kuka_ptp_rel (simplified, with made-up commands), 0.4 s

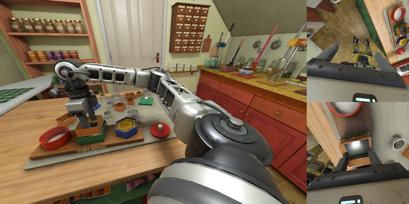R joints 93 46 -80 95 -86 102 7, 467 -221 108, -1 1 -100, 68 -74 -1, 55. L joints 167 10 -147 58 -17 115 -156, 366 170 456, 0 0 -100, 0 -100 0, 110. Torso joints 462. Base. Head -59 30. Camera 86 -78 385, 44 -75 -49, -86 -51 0

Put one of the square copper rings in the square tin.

R: PTP_REL {A1 -4.23, A2 0.95, A3 -1.63, A4 1.50, A5 -3.20, A6 -4.42, A7 -0.07}
R: GRIP(56.4)
L: PTP_REL {A1 0.07, A2 0.07, A3 -0.01, A4 0.10, A5 -0.01, A6 -0.03, A7 0.00}
